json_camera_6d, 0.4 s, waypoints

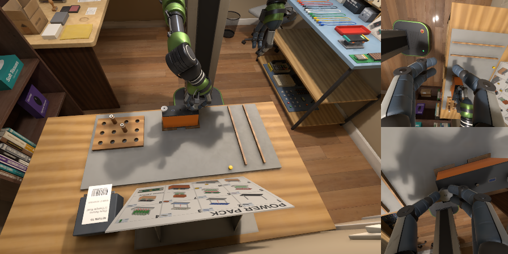R 24 -88 731, -8 53 84, -100 -9 -4, 16, tips 0 -17 144, 12 15 145, -12 17 146. L 268 -307 667, -5 54 84, 11 84 -54, 30, tips 0 24 145, 12 -23 146, -12 -23 147. Base. Camera 688, 3 -55 -84
{"right": {"position": [0.024, -0.088, 0.731], "rotation": [-0.052, 0.843, -0.536, -0.996, -0.085, -0.037], "gripper": 0.016, "thumb": [0.000, -0.017, 0.144], "index": [0.012, 0.015, 0.145], "middle": [-0.012, 0.017, 0.146]}, "left": {"position": [0.268, -0.307, 0.667], "rotation": [0.993, -0.068, 0.101, 0.112, 0.836, -0.538], "gripper": 0.030, "thumb": [0.000, 0.024, 0.145], "index": [0.012, -0.023, 0.146], "middle": [-0.012, -0.023, 0.147]}, "base": [0.000, 0.000, 0.000]}

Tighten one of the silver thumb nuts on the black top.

{"right": {"position": [0.022, -0.087, 0.730], "rotation": [-0.661, 0.617, -0.427, -0.748, -0.585, 0.313], "gripper": 0.001, "thumb": [0.000, 0.005, 0.134], "index": [0.012, 0.000, 0.139], "middle": [-0.012, 0.000, 0.139]}, "left": {"position": [0.267, -0.307, 0.667], "rotation": [0.993, -0.068, 0.100, 0.112, 0.836, -0.537], "gripper": 0.030, "thumb": [0.000, 0.023, 0.145], "index": [0.012, -0.022, 0.146], "middle": [-0.012, -0.023, 0.147]}, "base": [0.000, 0.000, 0.000]}
